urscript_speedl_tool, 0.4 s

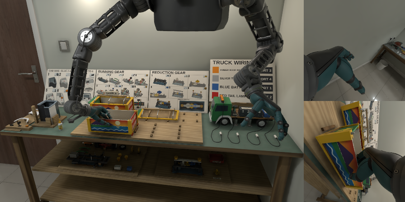R -261 549 1117, 72 69 -3, 14 -10 98, 20, tips 15 29 124, 24 64 125, 6 64 125, -10 41 64. L 354 362 649, -45 67 -59, -85 -12 51, 96, tips 15 12 123, 21 -106 124, 4 -106 125, -13 -107 122. Base. Camera 642, -1 36 93, 100 3 0

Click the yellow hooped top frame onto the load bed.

speedl(in_tool([-0.033, 0.008, -0.029, -0.01, 0.01, 0.01]), a=5) # right
rq_move(202) # right
set_thumb([0.000, 0.000, 0.000]) # right
set_index([0.000, 0.000, 0.000]) # right
set_middle([0.000, 0.000, 0.000]) # right
set_ring([0.000, -0.001, 0.003]) # right
speedl(in_tool([0.000, 0.000, 0.000, 0.00, 0.00, 0.00]), a=5) # left
rq_move(0) # left
set_thumb([0.000, 0.000, 0.000]) # left
set_index([0.000, 0.000, 0.000]) # left
set_middle([0.000, 0.000, 0.000]) # left
set_ring([0.000, 0.000, 0.000]) # left
set_base([0.000, 0.000, 0.000])
